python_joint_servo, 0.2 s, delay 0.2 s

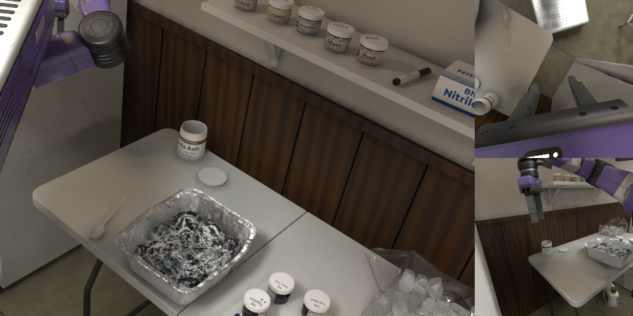R joints 81 107 -66 112 119 -109 42, 655 -179 391, -9 0 -100, 5 100 0, 57. Torso joints 342. Camera -867 -441 1148, 80 -17 -57, -10 -98 15
arm.servo_j([1.412, 1.876, -1.152, 1.946, 2.082, -1.895, 0.726])
arm.gripper.move(0.057)
torso.move(0.342)

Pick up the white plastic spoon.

arm.servo_j([1.564, 1.908, -1.382, 1.857, 2.103, -1.917, 0.531])
arm.gripper.move(0.036)
